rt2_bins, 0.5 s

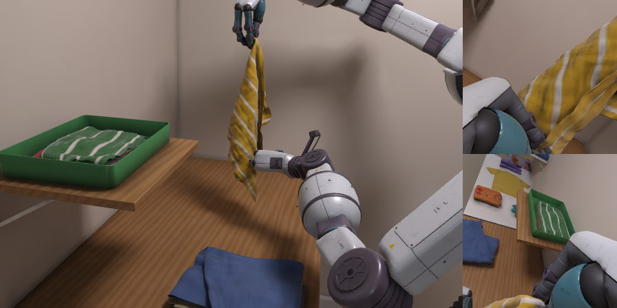R 704 -298 591, -1 -6 -100, 43 90 -6, 0, tips 21 44 155, 30 64 155, 6 63 155. L 633 -270 215, 30 -89 -34, -95 -32 -2, 0, tips 21 -47 154, 31 -62 155, 6 -61 154. Base. Camera 468 974 669, 20 -92 -33, -97 -23 4

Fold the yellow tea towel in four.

0 123 111 133 134 121 95 255 128 128 128 128 128 128 128 128 128 124 154 142 153 128 126 255 128 128 128 128 128 128 128 128 128 128 128 128
